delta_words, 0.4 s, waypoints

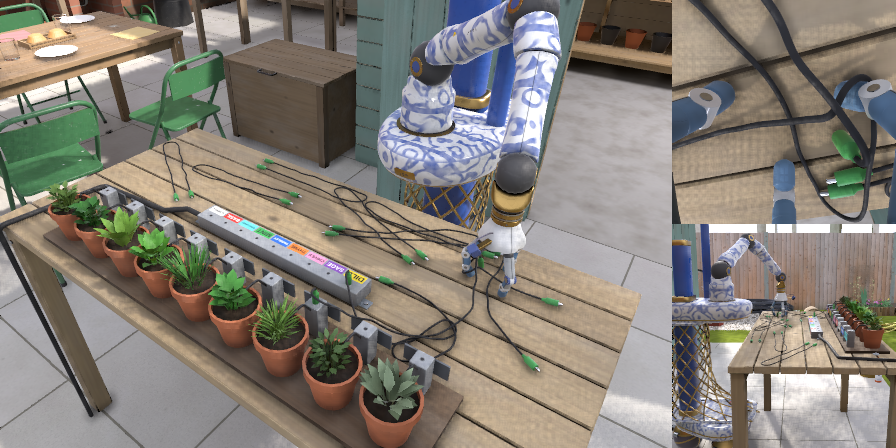R 328 717 801, 1 100 -1, -14 1 99, 76, tips 0 -46 147, 40 23 146, -40 23 147. Base. Camera 736, -1 58 81, 100 1 0

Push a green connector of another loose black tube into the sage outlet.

R left 1 up 5 open 24t500489500i510505500m490506500 B500500500
